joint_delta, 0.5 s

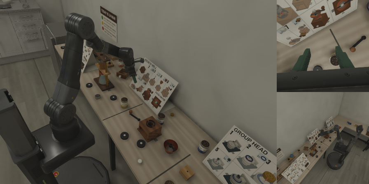R joints -14 35 89 -14 41 57, 617 39 253, 31 -8 -95, -54 -84 -10, 56. Torso joints 530. Base. Camera -97 -709 982, 55 54 -64, 74 -67 7

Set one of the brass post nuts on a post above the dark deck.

R630556448583478109500
